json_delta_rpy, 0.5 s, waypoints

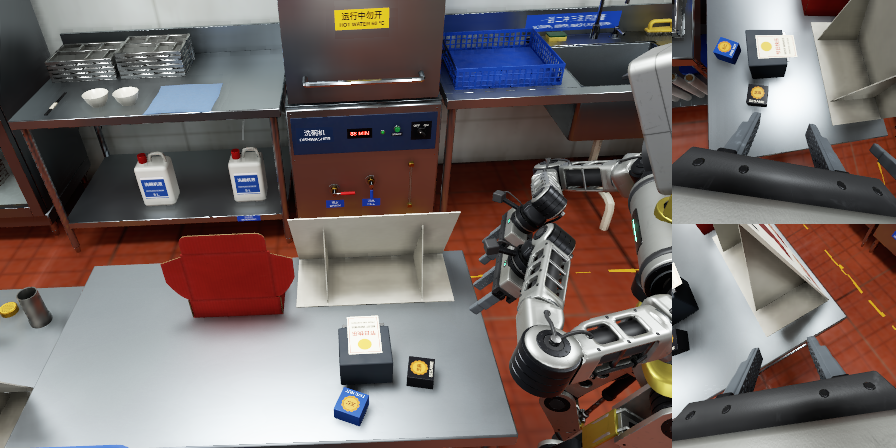R 390 -119 947, 57 0 -82, 0 -100 0, 63. L 390 122 1018, 57 0 -82, 1 -100 0, 63. Base. Camera 383 992 1867, 27 -74 -61, -95 -31 -5

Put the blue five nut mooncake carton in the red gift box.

{"right": {"position": {"x": 0.0, "y": -0.2, "z": 0.0}, "rotation": {"roll": 0.1, "pitch": 0.1, "yaw": 0.0}}, "left": {"position": {"x": 0.0, "y": -1.4, "z": -0.1}, "rotation": {"roll": 0.0, "pitch": -0.1, "yaw": 0.0}}, "base": {"forward": 0.0, "left": 0.0, "turn_left": 5.1}}
